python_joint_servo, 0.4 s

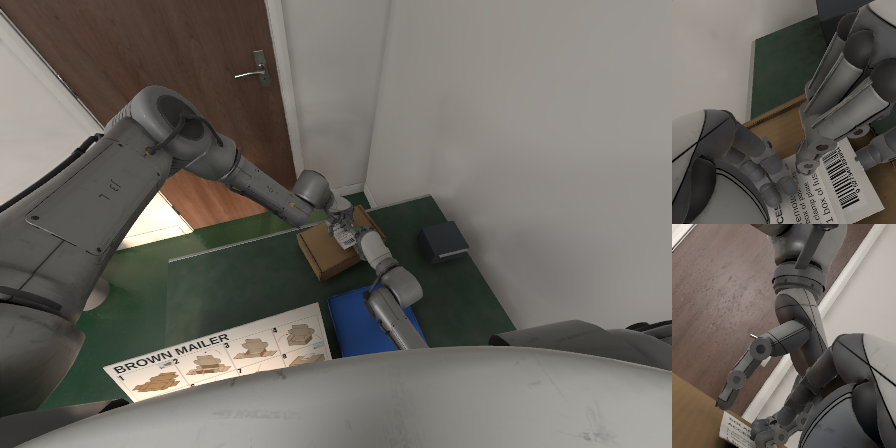R joints -16 5 -24 97 -1 3 1, 518 -123 111, 68 25 -69, 66 23 72, 22, tips 14 22 133, 16 75 136, 7 47 78, -11 44 70. L joints 84 11 -132 80 47 -9 72, 561 -85 100, -18 14 -97, -49 85 21, 36, tips 14 -24 134, 25 -76 135, 6 -76 135, -11 -79 131. Torso joints 928. Base. Head -9 57. Camera 122 -10 832, 53 -8 -84, -15 -99 0
right.servo_j([-0.281, 0.092, -0.411, 1.690, -0.021, 0.049, 0.014])
right.gripper.move(0.022)
right.move_thumb(0.014, 0.022, 0.133)
right.move_index(0.016, 0.075, 0.136)
right.move_middle(0.007, 0.047, 0.078)
right.move_ring(-0.011, 0.044, 0.070)
left.servo_j([1.471, 0.200, -2.308, 1.392, 0.814, -0.163, 1.265])
left.gripper.move(0.036)
left.move_thumb(0.014, -0.024, 0.134)
left.move_index(0.025, -0.076, 0.135)
left.move_middle(0.006, -0.076, 0.135)
left.move_ring(-0.011, -0.079, 0.131)
torso.move(0.928)
base.move(0.000, 0.000, 0.000)
head.move(-0.150, 1.001)

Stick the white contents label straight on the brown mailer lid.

right.servo_j([-0.282, 0.097, -0.411, 1.696, -0.022, 0.041, 0.017])
right.gripper.move(0.025)
right.move_thumb(0.014, 0.020, 0.134)
right.move_middle(0.007, 0.047, 0.079)
right.move_ring(-0.011, 0.044, 0.071)
left.servo_j([1.475, 0.181, -2.337, 1.373, 0.844, -0.143, 1.262])
left.gripper.move(0.045)
left.move_thumb(0.015, -0.024, 0.134)
left.move_index(0.025, -0.084, 0.136)
left.move_middle(0.006, -0.086, 0.138)
left.move_ring(-0.011, -0.080, 0.132)
head.move(-0.152, 1.001)
